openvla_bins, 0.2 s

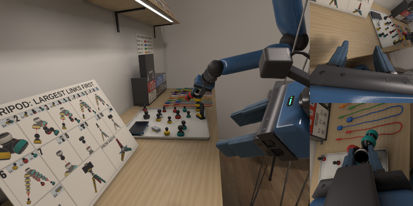R 236 -60 1052, -17 43 89, 95 30 4, 33. L 135 50 320, -43 32 84, 55 -64 53, 60. Base. Camera 1167, -8 -96 -26

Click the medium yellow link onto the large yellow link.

128 134 130 128 128 128 0 128 128 128 128 128 128 162 128 128 128
